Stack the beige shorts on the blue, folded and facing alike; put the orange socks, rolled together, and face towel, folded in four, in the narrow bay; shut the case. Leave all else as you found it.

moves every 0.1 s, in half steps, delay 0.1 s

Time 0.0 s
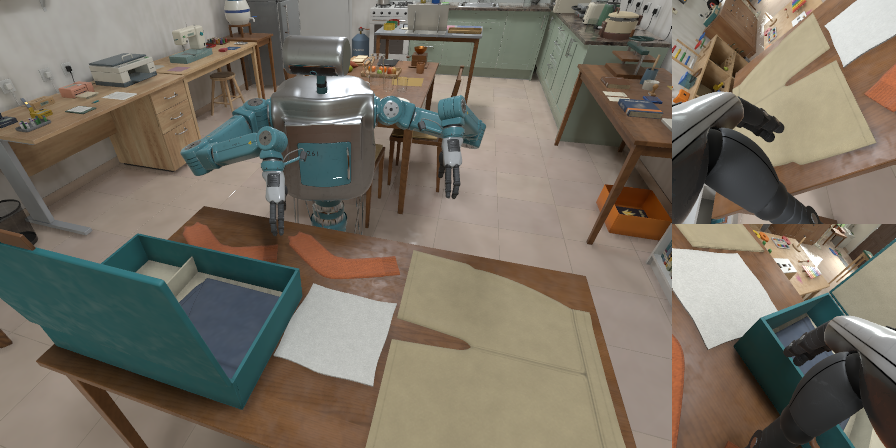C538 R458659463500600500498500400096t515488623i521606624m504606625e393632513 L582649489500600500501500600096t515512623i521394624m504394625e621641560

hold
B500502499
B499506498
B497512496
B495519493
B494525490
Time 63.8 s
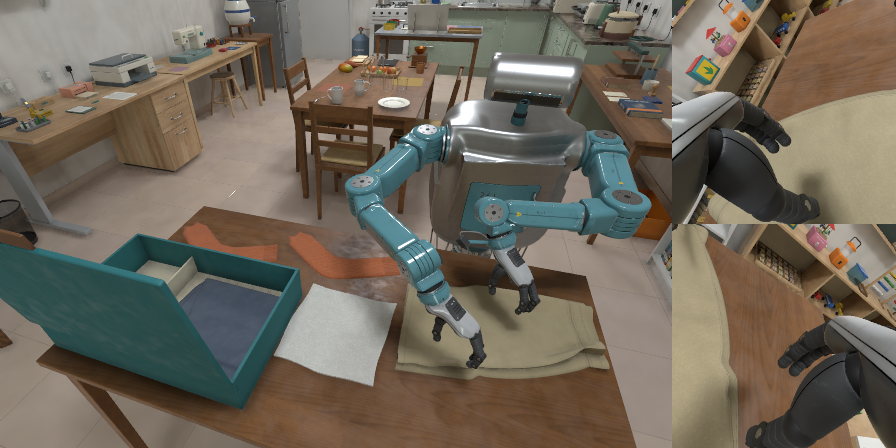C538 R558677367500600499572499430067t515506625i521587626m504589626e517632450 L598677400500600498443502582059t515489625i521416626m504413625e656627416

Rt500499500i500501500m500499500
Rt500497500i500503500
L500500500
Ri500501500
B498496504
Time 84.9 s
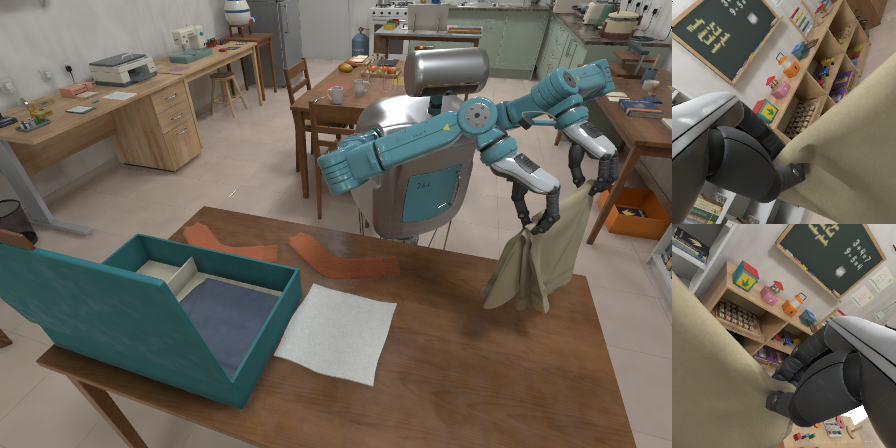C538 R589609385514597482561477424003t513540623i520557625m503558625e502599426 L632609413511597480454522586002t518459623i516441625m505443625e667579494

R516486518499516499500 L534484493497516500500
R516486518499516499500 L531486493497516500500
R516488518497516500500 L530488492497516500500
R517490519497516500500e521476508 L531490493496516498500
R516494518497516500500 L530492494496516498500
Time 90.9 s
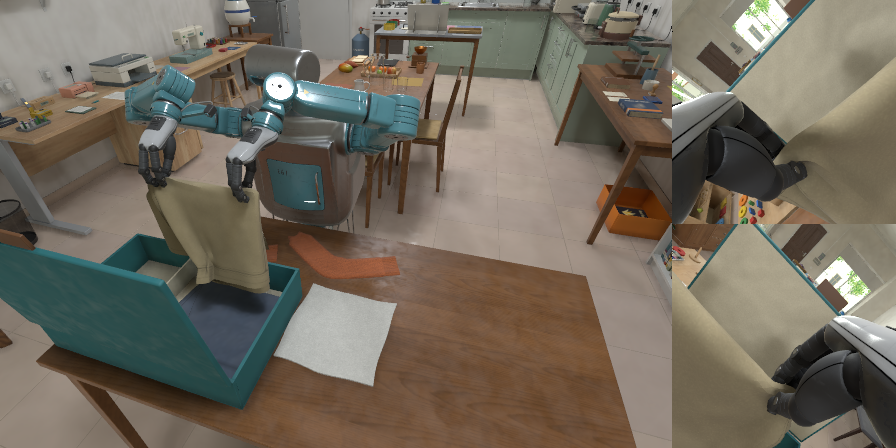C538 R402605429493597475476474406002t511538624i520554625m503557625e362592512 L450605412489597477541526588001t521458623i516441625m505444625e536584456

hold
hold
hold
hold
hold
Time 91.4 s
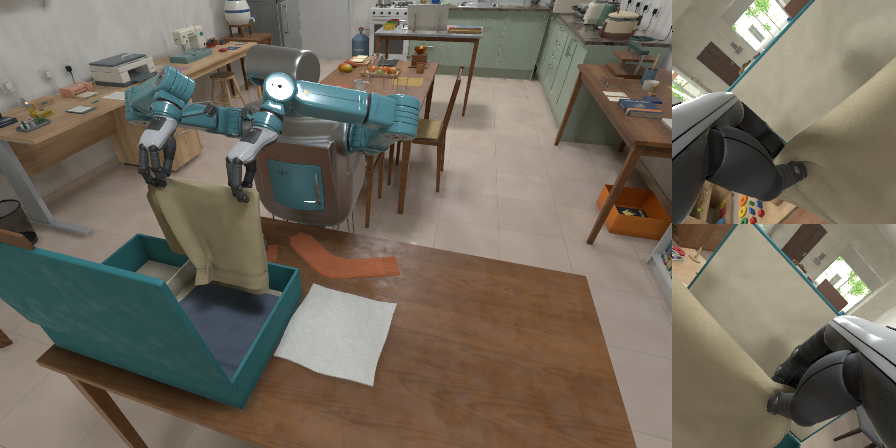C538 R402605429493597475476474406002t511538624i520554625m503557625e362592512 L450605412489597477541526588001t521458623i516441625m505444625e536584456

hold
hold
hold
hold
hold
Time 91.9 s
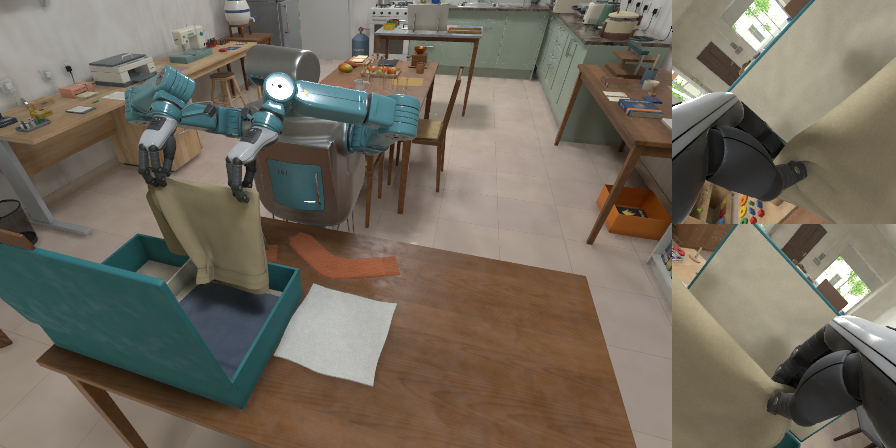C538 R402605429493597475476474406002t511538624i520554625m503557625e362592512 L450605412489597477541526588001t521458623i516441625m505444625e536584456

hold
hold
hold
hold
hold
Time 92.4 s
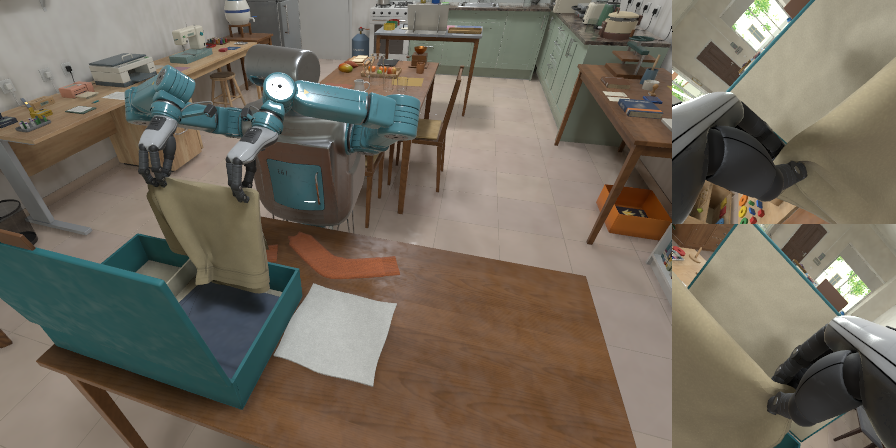C538 R402605429493597475476474406002t511538624i520554625m503557625e362592512 L450605412489597477541526588001t521458623i516441625m505444625e536584456

hold
hold
hold
hold
hold
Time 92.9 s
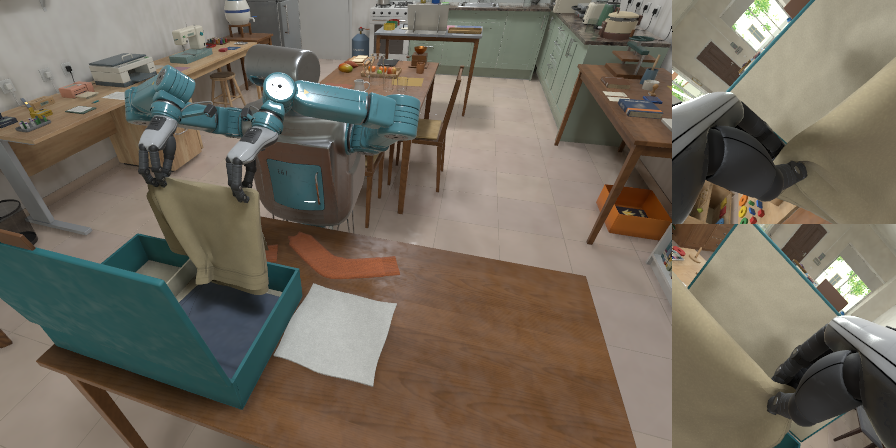C538 R402605429493597475476474406002t511538624i520554625m503557625e362592512 L450605412489597477541526588001t521458623i516441625m505444625e536584456

hold
hold
hold
hold
hold
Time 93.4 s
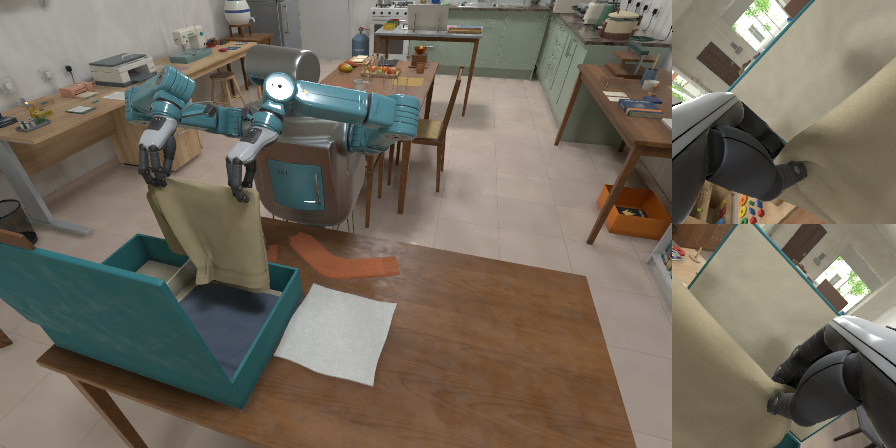C538 R402605429493597475476474406002t511538624i520554625m503557625e362592512 L450605412489597477541526588001t521458623i516441625m505444625e536584456

hold
hold
hold
hold
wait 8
R499500496 L499500496
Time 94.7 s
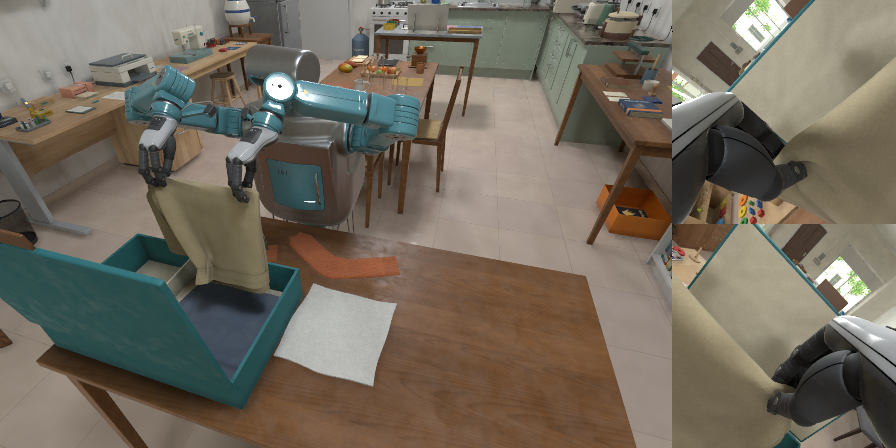C538 R402605429493597475476474406002t511538624i520554625m503557625e362592512 L450605412489597477541526588001t521458623i516441625m505444625e536584456

R493500474 L494500476
R487502453499500501500 L487502453
R483504443 L484502441499500501500
R482504441497500500500 L484504441
R483504445 L486504445496500501500
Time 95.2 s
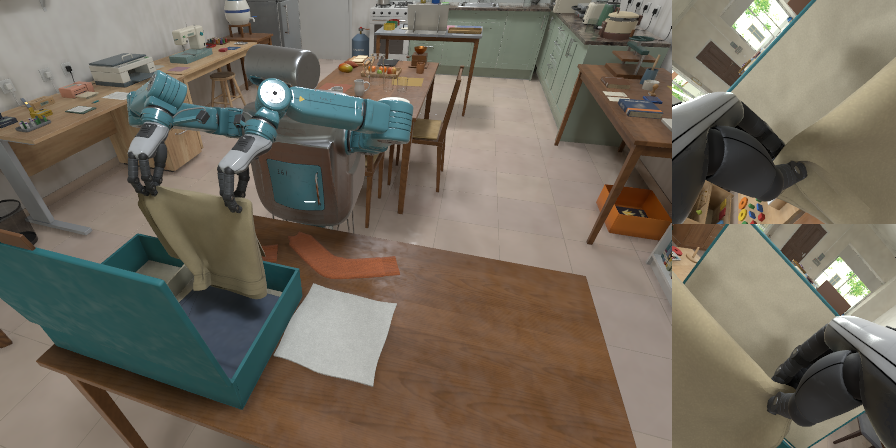C538 R399605420493597475476474406002t511538624i520554625m503557625e365593509 L447605402489597477541526588001t521458623i516441625m505444625e531586454

R486506448 L488506448
R485508451496500501500 L488508451
R485510454 L490510453e475510496
R485512457 L488510457497498503500e475508496
R488512460 L488512460e475510496
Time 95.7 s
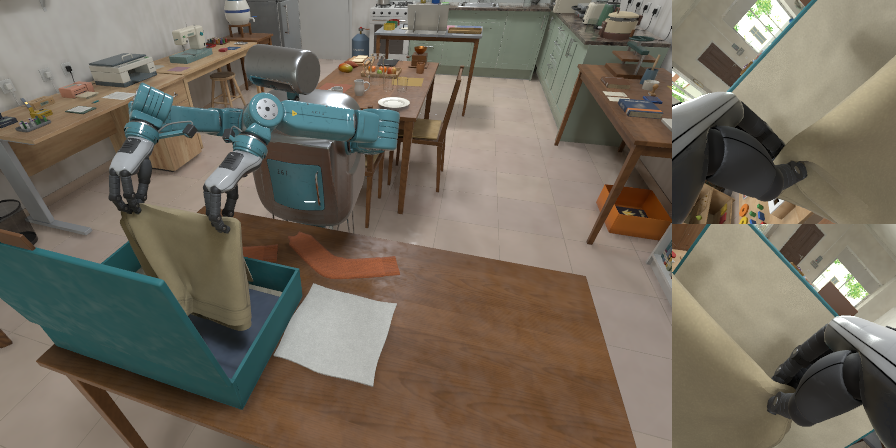C538 R395608407493596473476472407002t511538624i520554625m503557625e371596503 L444608389489596475540527587001t521458623i516441625m505444625e524589452

R488512463497500503500 L491514463
R488516465 L490516466497500500500
R487524468496500501500 L490522468496500501500
R490534471 L492534470496500501500
R489546473496500501500e499520493 L492546470496500501500
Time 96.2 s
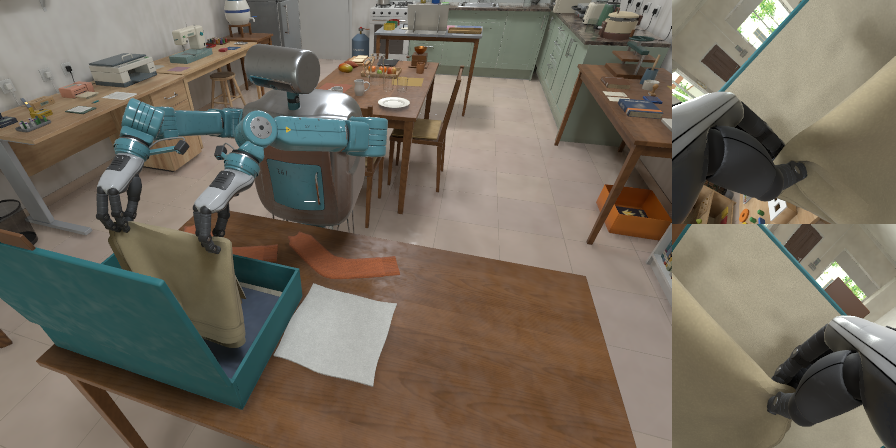C538 R392613397492595471476470407002t511539624i520554625m503557625e376599498 L441613380488596473540529587001t521458623i516441625m505444625e517593451

R490556474 L491556473497500503500
R491560481497500500500 L494558481497500503500
R495556488496500501500 L498556489496500501500
R496548496 L500548494
R499542499 L501544499e513512496
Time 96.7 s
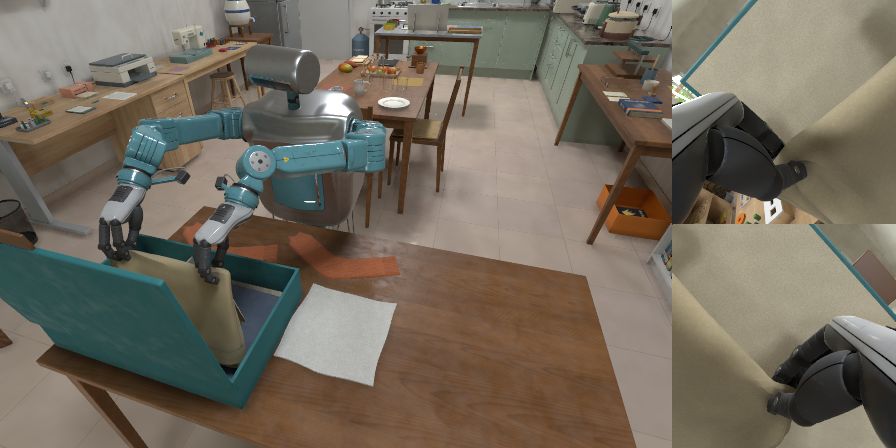C538 R390627392491595469477467408002t511539624i520554625m503557625e375606496 L439627375487595471540532586001t521458623i516441625m505444625e516600448

R499540501 L500538500
R500538503 L501536501
R500536503 L501536501
R500534503 L503536503
R500534503e491508505 L503532503
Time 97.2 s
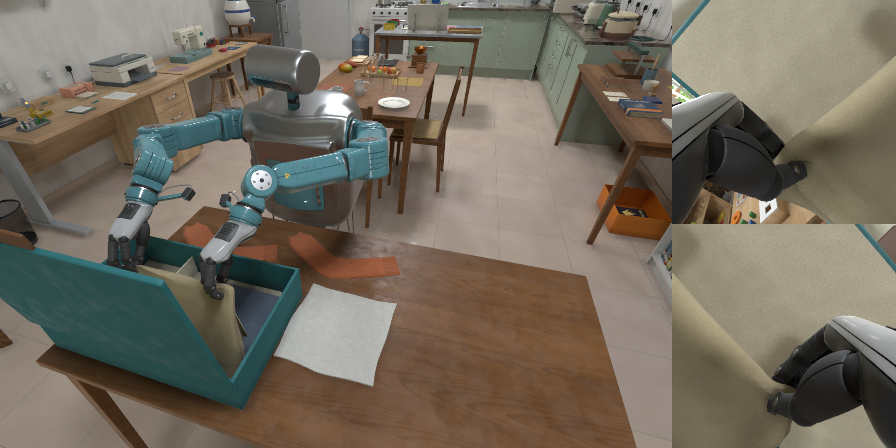C538 R390637392491594468477467408002t511539624i520554625m503557625e372611497 L439637375487595471540532586001t521458623i516441625m505444625e518604447

R500530506e490506507 L504530504
R502528511501500499500 L505528512
R505528520 L506528519503498500500
R508526530504500499500 L511526527
R512524540 L515524538504500499500
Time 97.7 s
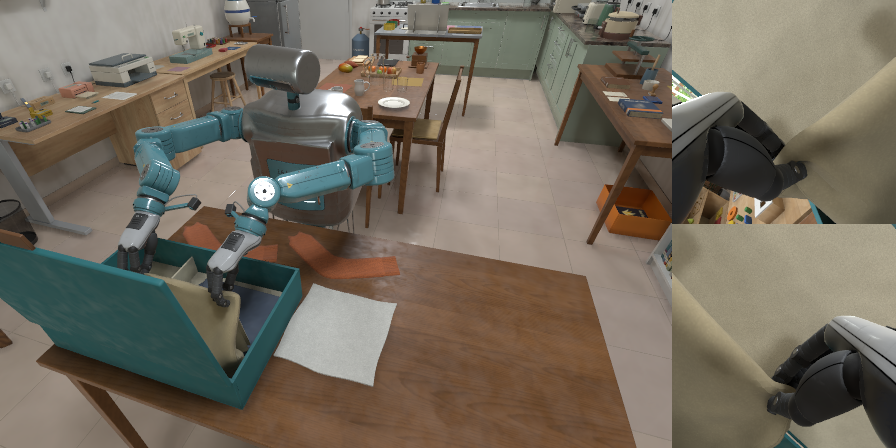C538 R391645395492595469477468408002t511539624i520554625m503557625e369614498 L440645378487595471539532587001t521458623i516441625m505444625e521607446

R512524543504500499500 L516524542
R514524542 L515524543504500499500
R512524537507500499500 L514526539506500497500
R510524534509500498500 L512524535507500496500e514498501
R510524532509500498500 L513524532509500495500e513496502
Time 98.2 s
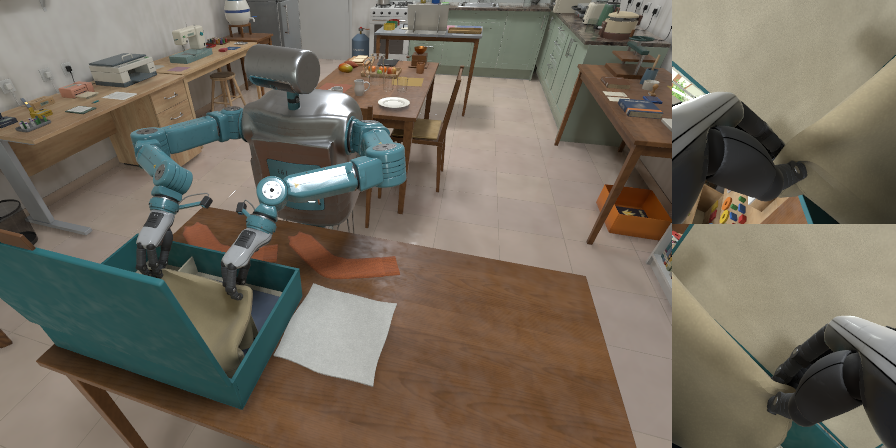C538 R395651405493596473476472407002t511539624i520554625m503557625e363617502 L444651388488596474540528587001t521458623i516441625m505444625e528608446

R508524533509502498500 L511522530509500498500e511500501
R510524532509500498500 L511524530509500498500e511500501
R510524529510500499500 L511524530510498496500e511504501
R509524527510500499500 L511522530509500495500e511504501
R509520527509500498500 L511520527507500496500e508502500
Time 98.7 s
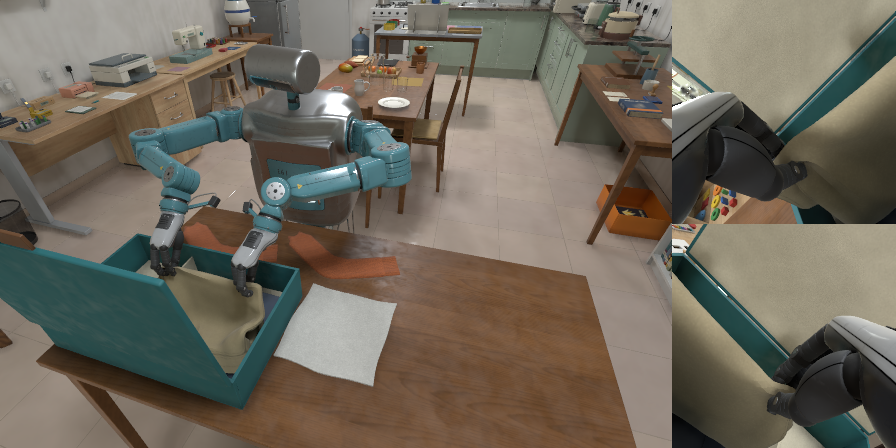C538 R398657413494598480476479405002t511538624i520554625m503557625e361618504 L446657396491598482540520589001t521458623i516441625m505444625e531608446

R506514519 L508514517
hold
R499500501
hold
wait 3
R494482484496500501500 L497482484497500503500
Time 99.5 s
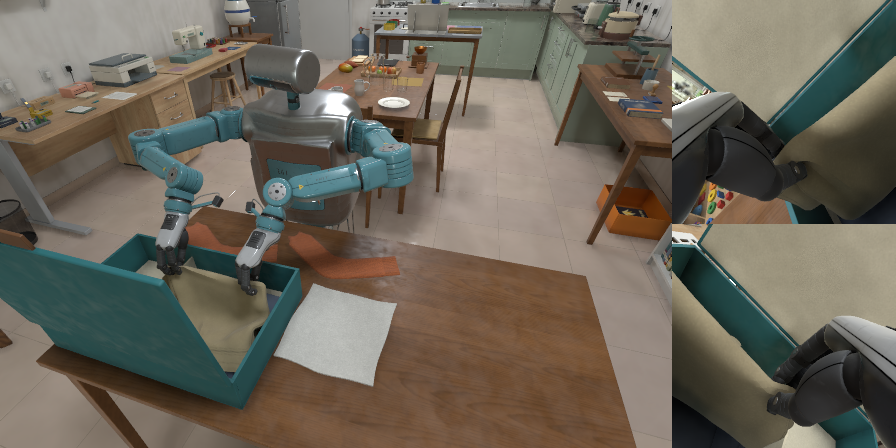C538 R399660417496598483475482405002t511538624i520554625m503557625e360619505 L447660399493598484541518590001t521458623i516441625m505444625e533609446

R489464467491500502500 L492464467493500504500
R486454458490500504500 L488456460490500504500
R486456461490500504500e513480491 L488456460490500504500
R486456464489500502500e512480492 L488454463490500504500
R488454465489500502500 L490454466491500505500
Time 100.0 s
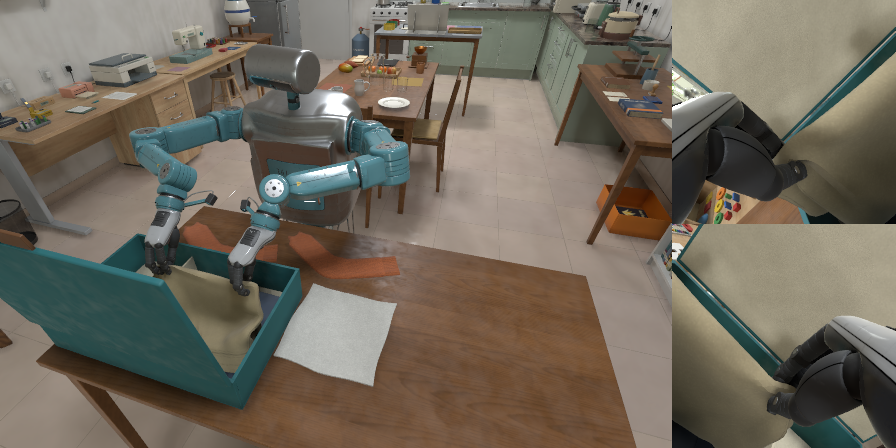C538 R396652409494597477476476406002t511538624i520554625m503557625e362616503 L445652392490597478541524588001t521458623i516441625m505444625e530607446

R486454467489500502500 L492454467491500505500
R487452468489500502500 L490454468490498504500
R489450473490500504500 L490452471490498504500
R490448474491500502500 L493448474491500505500e487482504
R491444476491500502500 L494444476493500504500e486480505
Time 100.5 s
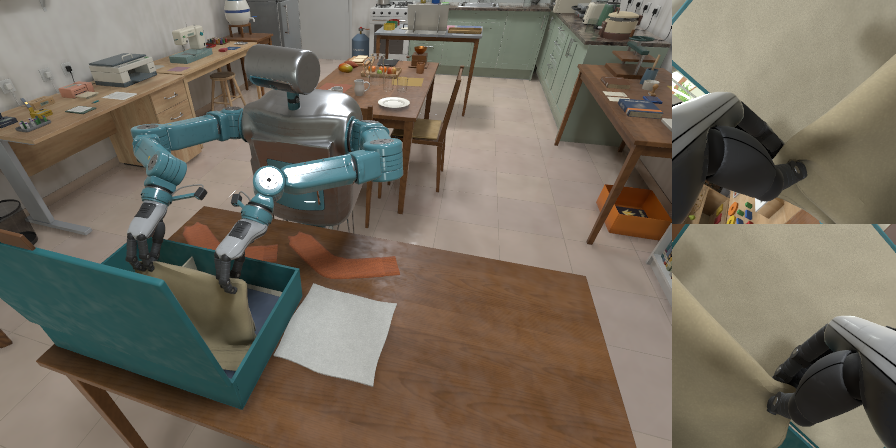C538 R393641401492595469476468408002t511538624i520554625m503557625e366613501 L442641383487595471539532586001t521458623i516441625m505444625e526605446

R491442478491500502500 L494442476493500504500e484476506
R490446480491500502500 L494446478493500504500e486482505
R492450480491500502500 L494450478491500502500
R492460480491500502500 L494460478491500502500
R491474478491500502500 L494472478493500504500
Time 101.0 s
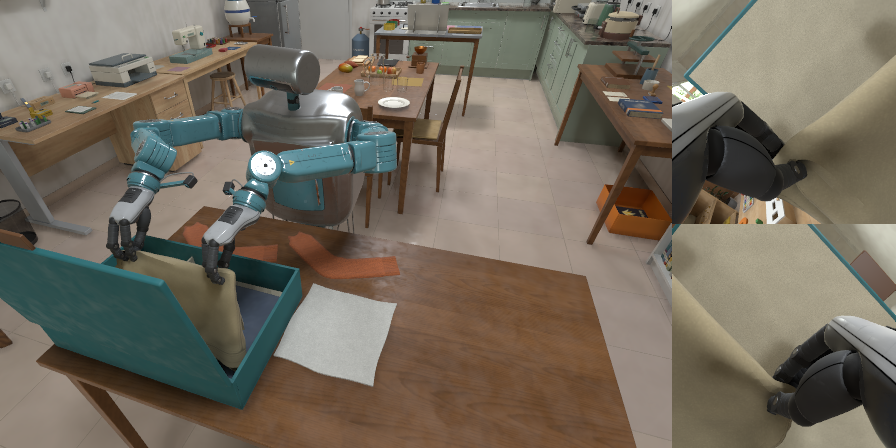C538 R391627395490592463477461411002t511539624i520554625m503557625e370608499 L440628377484592465538538584001t521458623i516441625m505444625e522600448

R490486477 L494486478494500503500
R490494477496500501500 L494494476494498503500
R490498477496500501500 L494498476
R490500477494500503500 L493500477497500503500m500509495
R490500477 L493500477496500504500
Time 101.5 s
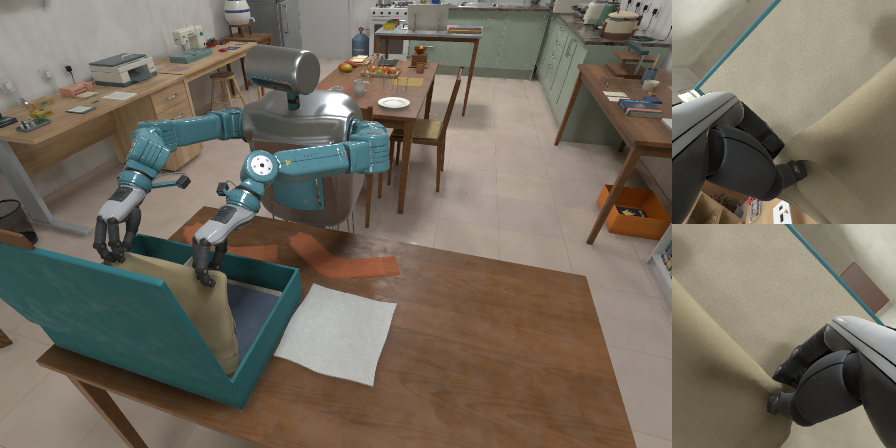C538 R389624389489590459478457412002t511539624i520554625m503557625e373608497 L438624371483590461537543582001t521458623i516441625m505444625e518601448

R490502477496500501500 L493500474494500503500
R491502476494500500500 L493502474
R490502477 L494502476496500501500m501509496
R494500484496502501500 L497500484
hold
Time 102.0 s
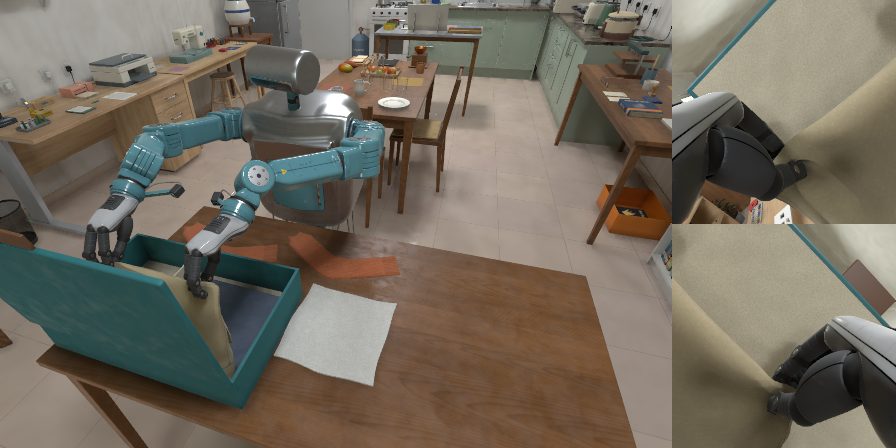C538 R387625383489589456478454414002t511539624i520554625m503557625e378609494 L436625365481589459537546581000t521458623i516441625m504444624e513604448

R499498501499500501500
hold
R497498500
hold
hold
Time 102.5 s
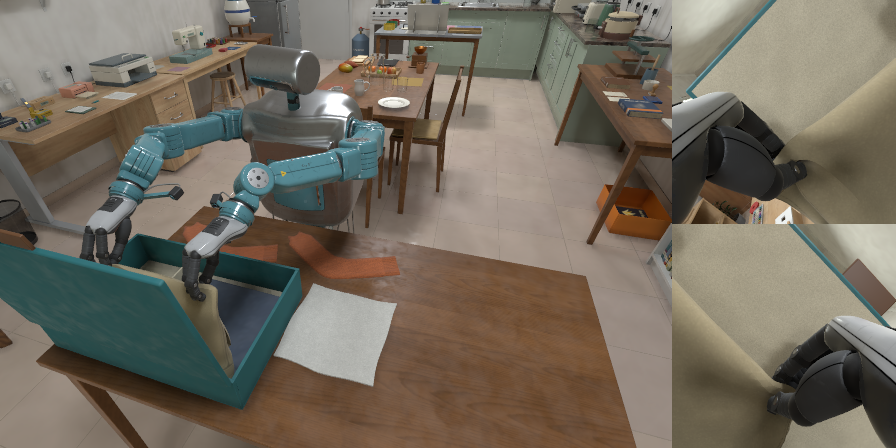C538 R387625382488588455478453414002t511539624i520554625m503557625e379610493 L435625364481589458537546581000t521458623i516441625m504444625e512604448

hold
hold
hold
hold
hold
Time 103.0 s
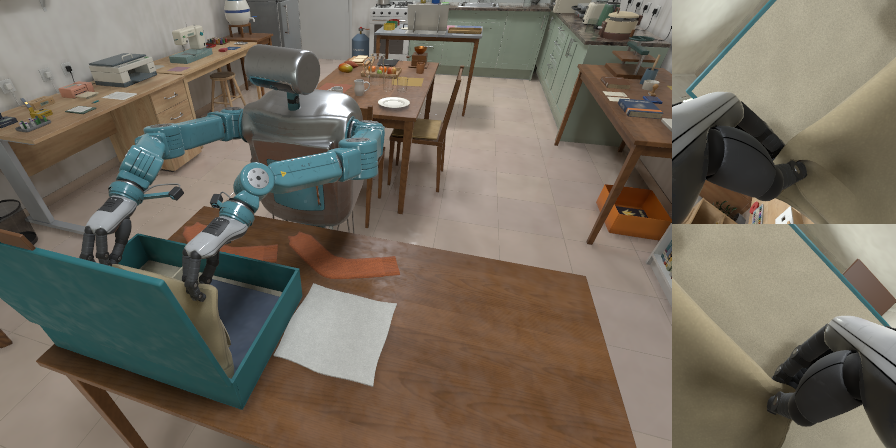C538 R387625382488588455478453414002t511539624i520554625m503557625e379610493 L435625364481589458537546581000t521458623i516441625m504444625e512604448

hold
hold
R499508501e494500505 L503506500
R500518503e491502505 L501516501
R500522503 L501520501499498501500
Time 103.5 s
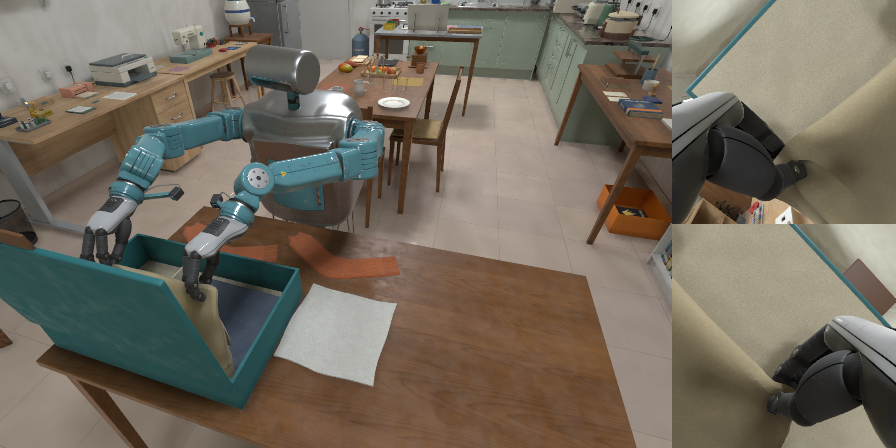C538 R387626382488588455478453414002t511539624i520554625m503557625e378610494 L435626364481589458537546581000t521458623i516441625m504444625e512605448

R500522506 L503520506
R503522516 L506520516500498500500
R507520529503500500500 L511518527503500500500
R511518539504500499500 L514518539504500499500e540492499
R512520543504500499500 L518518543504500499500e540488499
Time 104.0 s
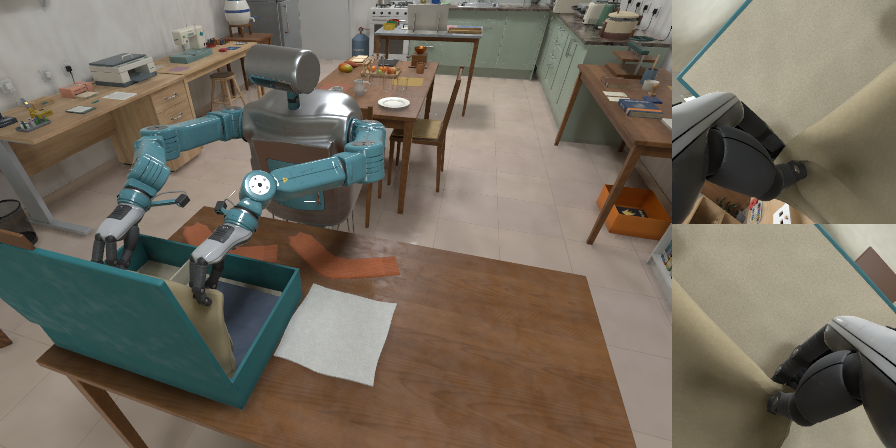C538 R388632385488589455478454414002t511539624i520554625m503557625e374612496 L436632368481589458536546581000t521458623i516441625m504444625e517606447

R511524539504500499500 L515522538506500497500
R510526532506500497500 L511526530506500497500
R507528526506500497500 L510528526506500497500
R506530524504500499500 L510530523
R506530524506500500500 L509530522504500499500
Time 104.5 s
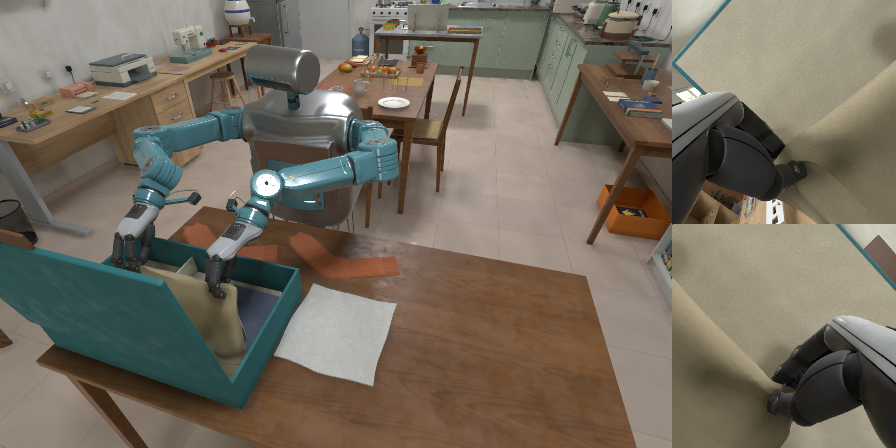C538 R391638394490591459477458412002t511539624i520554625m503557625e367614500 L440638377483591462537542583000t521458623i516441625m504444625e524606446

R506528524507500499500e488502508 L510528523506498497500
R507526526507500499500e490500507 L510524526506498497500
R506522527507500499500e487500512 L510522529507500496500
R508520530507500499500 L510520529509500498500
R508520530509500498500 L513520529509500498500
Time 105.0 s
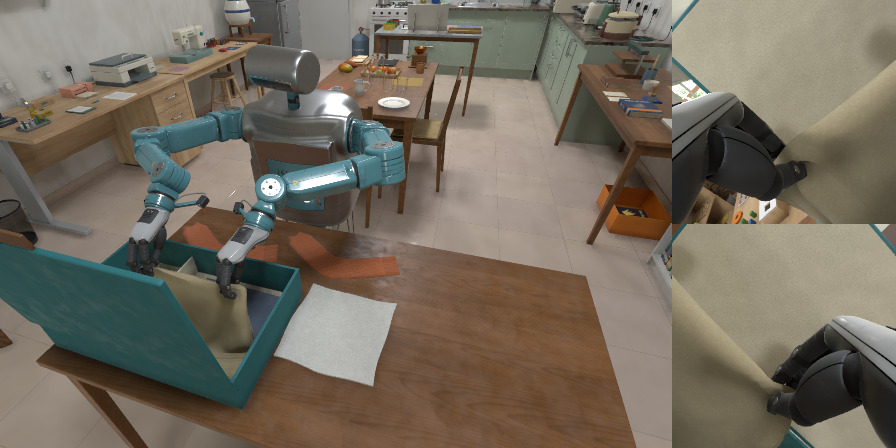C538 R393645401490593464477463410002t511539624i520554625m503557625e364616502 L442645383485593466538537585000t521458623i516441625m504444625e528607446

R510522529509500498500 L513522529507500496500
R508522530509500498500 L510522529507500496500
R508522530510500496500 L510522529510498496500
R509522527511500498500 L510522529512500495500
R507524526511500498500 L511522527512500495500
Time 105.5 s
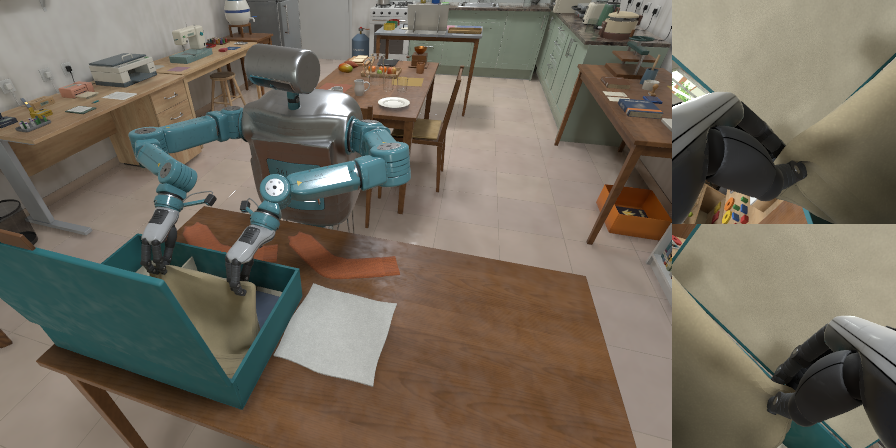C538 R396651408493595471476470408002t511539624i520554625m503557625e361617504 L445651391487595472539530587000t521458623i516441625m504444625e531608446

R509524527513500496500 L510524526512500495500
R509524527513500496500 L510524526512500495500e503498500
R509524524511500498500 L510524526512500495500e503498500
R509526524511500498500 L509526524512498495500e503502500
R507524523511500498500 L509524522512498495500e503502500
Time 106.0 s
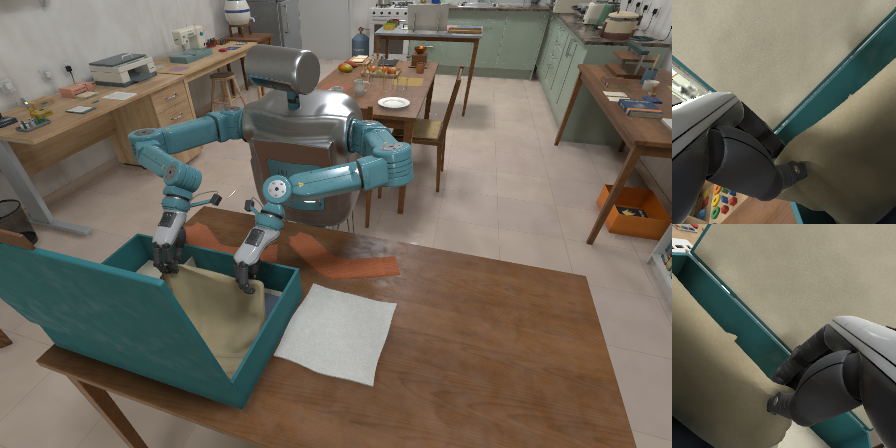C538 R399658416495598481476480405002t511538624i520554625m503557625e360619505 L447658398492598482540520589000t521458623i516441625m504444625e533609446

R503516516509500498500 L506516516
L503506506504500499500
hold
hold
hold
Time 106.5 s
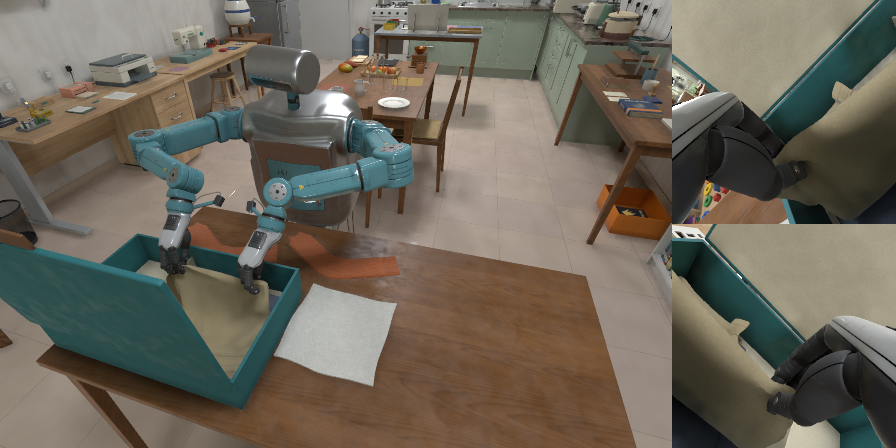C538 R400661419497599486475486404002t511538624i520554625m503557625e360619505 L448661402494599487540514590000t521458623i516441625m504444625e533609446

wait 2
R504514510507500499500 L505514512507500496500
R506530522514500498500e501500499 L510532523513500494500
R509538527519500497500 L511540527517502492500
R509536524520500495500 L510538526517502492500t499474487
R507536523520500495500 L510536523519500491500
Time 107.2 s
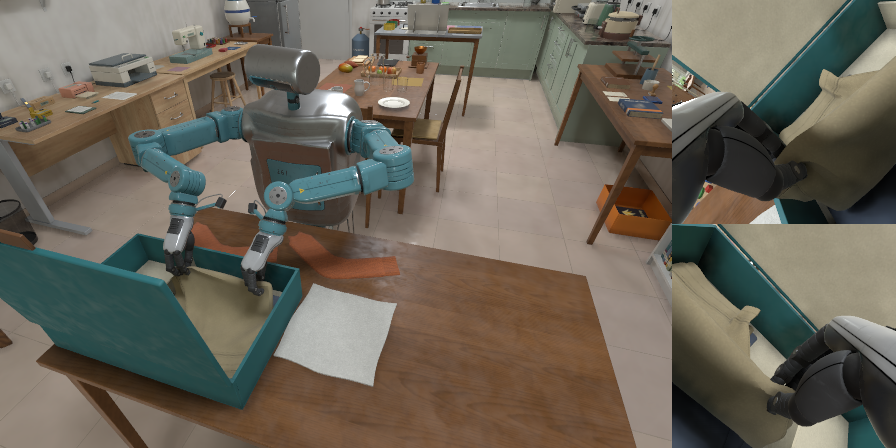C538 R401666423498600495475494403002t511538624i520554625m503557625e360620505 L450667406497600495541506591000t521458623i516441625m504444625e533611446

R506534522519500497500 L509536522519500491500
R506534522517500495500 L509532522516500491500
R508532520516500497500 L508530520515500492500
R506530519514500498500 L508532517513500494500
R505530517514500498500 L508532517513500494500e493508498
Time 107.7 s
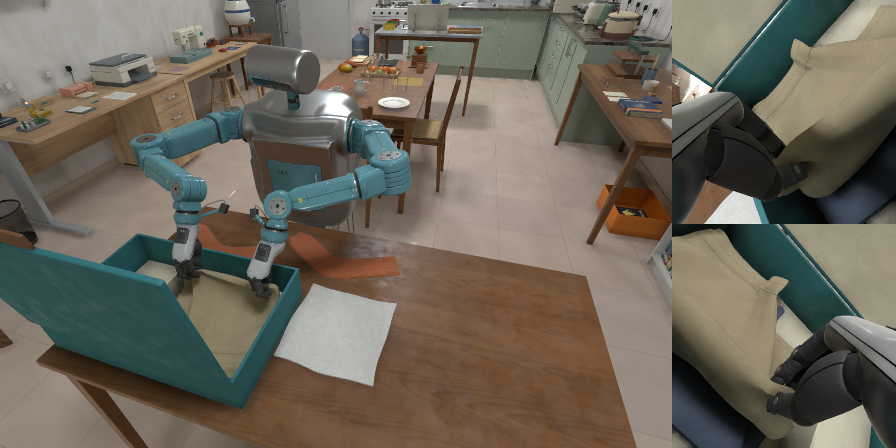C538 R403675429502599510475511404002t511538624i520554625m503557625e361623504 L452675412505599510542489590000t521459623i516442625m504445624e531614445

R503530516514500495500 L506530516513500494500e494504500
R502526514513500496500 L506526513513500494500
R502516509509500498500 L504516507
L503506503504498499500
hold
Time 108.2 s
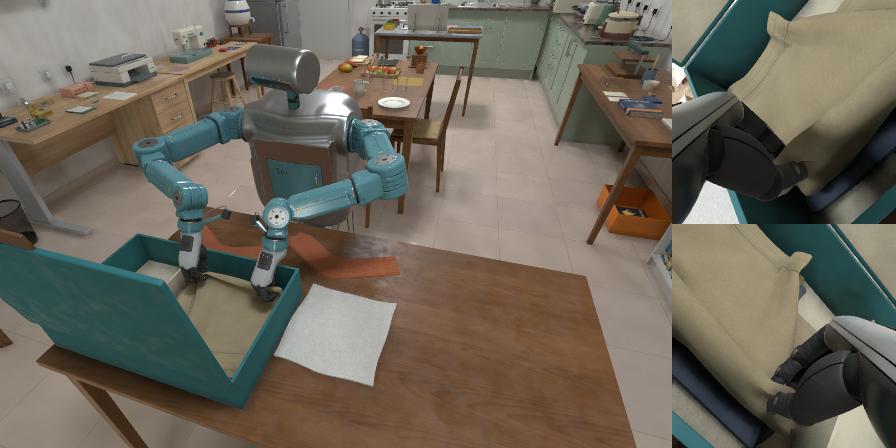C538 R405682433505598521476522406002t511538624i520554625m503556625e362626503 L454682416510598520541478589001t521459623i516442625m504445624e530616445

hold
R499500499
R500502500 L503502500
R500506503 L501506501
R500510503503500500500 L503510503501500499500
R500512503 L503510503
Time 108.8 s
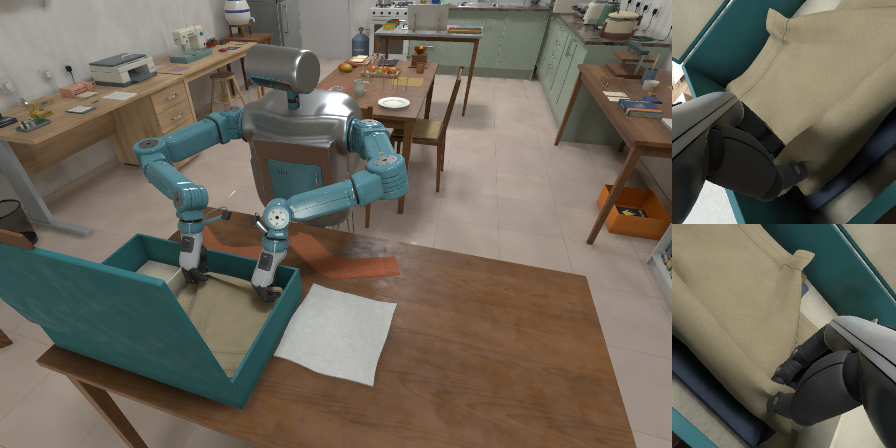C538 R405683433506598522476522406002t511538624i520554625m503556625e362626503 L454683416509597520540478589001t521459623i516442625m504445624e530616445

R501512504 L504510504501500499500
R500510506 L503510506
R500510506501500499500 L503510506503500500500
R501512504503500500500 L503512503
R501512504503500500500 L503512503
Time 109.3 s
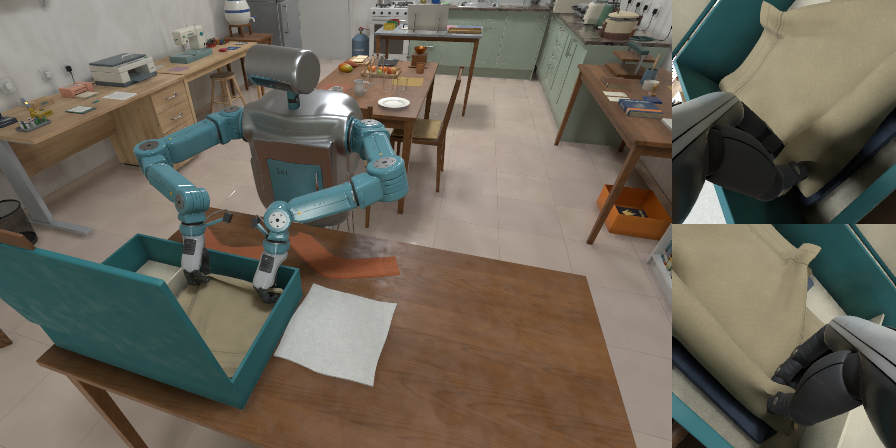C538 R405685435506597523476524406002t511538624i520554625m503556625e362628504 L454685418510597522541476588000t521459623i516442625m504445624e530617444

R501512504 L503512503501500499500
R500512506 L504510504
R500512506501500499500 L504510504501500499500
R500510503 L503510503501498499500
hold
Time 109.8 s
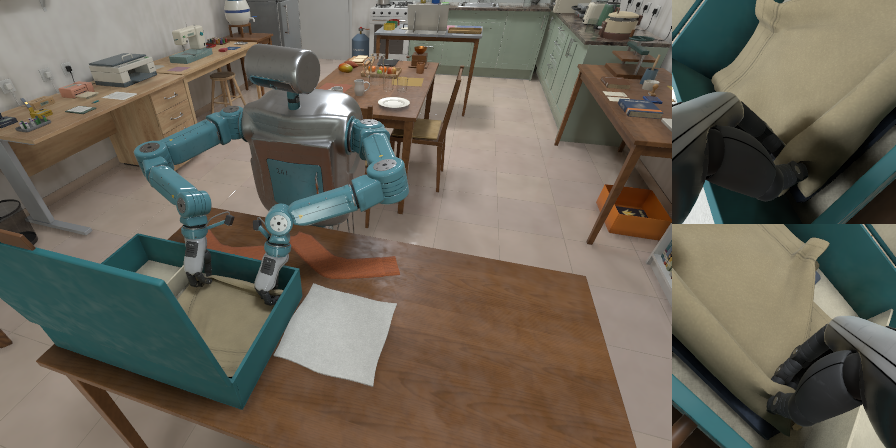C538 R406688436506597524476525406002t511538624i520554625m503556625e362629504 L455688419511597523541475588001t521459623i516442625m504445624e530619444

R499504501501500501500
R499502501
hold
hold
R499502499t507525490i500486494m501492497 L501502499t497480491i504517494m500506497
R497500497t505510497i500496498m501498499 L500500497t495495498i504507498m500499500
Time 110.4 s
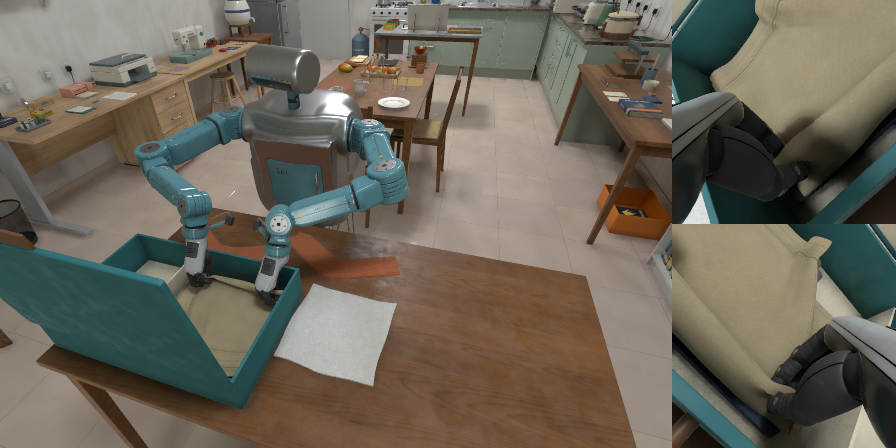C538 R406689436506597525476526406002t511538624i520554625m503556625e362629504 L455689419511597523540475588001t521459623i516442625m504445624e530619444

R497498497t504496500i500506500m501504500 L502498496t494507501i503499500m500495501
R500496497t503498500i500504500m500501500 L500496497t493506501i502498500
R500496497t503492500i500509500m500507500 L499494499t494510500i501493500m500492500
R501494499t502495500i500504501m500503501 L499494499t496506500i501496500m500497500
R501494499t501490499i500508500m500507500 L499494499t497510499i500493500m500493500
